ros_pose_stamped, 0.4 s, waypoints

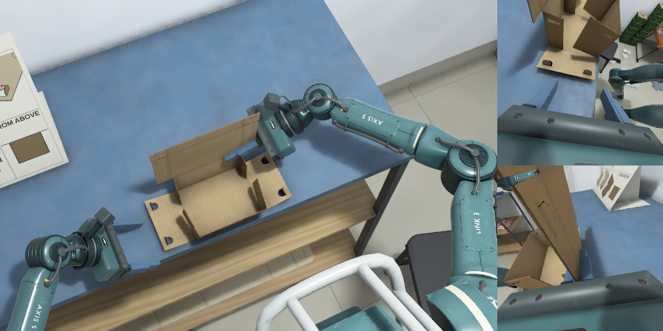R 562 -38 77, 1 93 -37, 100 2 8, 1. L 474 181 22, 2 -75 -66, -100 -3 0, 80. Base. Camera 2 177 1262, 40 -18 -90, -40 -92 1
right_pose: {position: {x: 0.5623, y: -0.0377, z: 0.0771}, orientation: {x: -0.565, y: -0.607, z: -0.415, w: 0.375}}
right_gripper: {position: 0.0012}
left_pose: {position: {x: 0.4737, y: 0.1812, z: 0.0216}, orientation: {x: 0.653, y: -0.637, z: 0.293, w: 0.286}}
left_gripper: {position: 0.0802}
base: {forward: 0.0000, left: 0.0000, turn_left: 0.000}

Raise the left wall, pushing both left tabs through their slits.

right_pose: {position: {x: 0.5564, y: -0.0377, z: 0.0947}, orientation: {x: -0.552, y: -0.618, z: -0.431, w: 0.358}}
right_gripper: {position: 0.0000}
left_pose: {position: {x: 0.4720, y: 0.1668, z: 0.0171}, orientation: {x: 0.654, y: -0.637, z: 0.291, w: 0.286}}
base: {forward: -0.0001, left: 0.0003, turn_left: 0.000}
